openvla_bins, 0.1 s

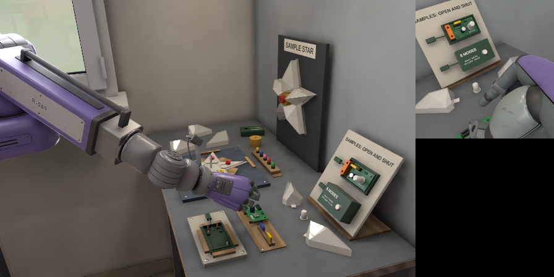R 103 130 850, 46 31 83, 85 14 -51, 5, tips 15 30 122, 16 64 123, 6 36 87, -9 31 78, -18 32 71. Base. Camera 542, -6 -92 -38

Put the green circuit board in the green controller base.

128 128 128 128 128 128 16 128 128 128 128 128 128 128 128 128 128 128 128 128 128 128 128 128 128
